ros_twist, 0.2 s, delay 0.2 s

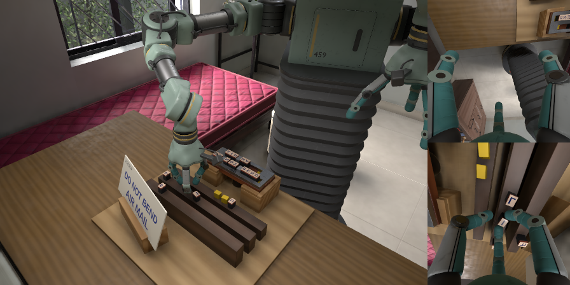R 512 -329 89, 0 0 -100, 74 -67 0, 26, tips 0 -21 147, 18 11 147, -19 11 147. L 462 110 344, 0 0 -100, 0 -100 0, 142, tips 0 82 147, 71 -41 147, -71 -41 147. Base. Camera 1075 -83 659, -78 -24 -58, -30 95 0

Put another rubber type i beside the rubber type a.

right_twist: {linear: {x: 0.000, y: 0.000, z: 0.000}, angular: {x: 0.00, y: 0.00, z: 0.00}}
right_gripper: {position: 0.006}
right_thumb: {thumb_x: 0.000, thumb_y: 0.037, thumb_z: -0.005}
right_index: {index_x: -0.029, index_y: -0.012, index_z: -0.009}
right_middle: {middle_x: 0.024, middle_y: -0.013, middle_z: -0.004}
left_twist: {linear: {x: 0.000, y: 0.000, z: 0.000}, angular: {x: 0.00, y: 0.00, z: 0.00}}
left_gripper: {position: 0.142}
left_thumb: {thumb_x: 0.000, thumb_y: 0.000, thumb_z: 0.000}
left_index: {index_x: 0.000, index_y: 0.000, index_z: 0.000}
left_middle: {middle_x: 0.000, middle_y: 0.000, middle_z: 0.000}
cmd_vel: {linear: {x: 0.000, y: 0.000}, angular: {z: 0.00}}
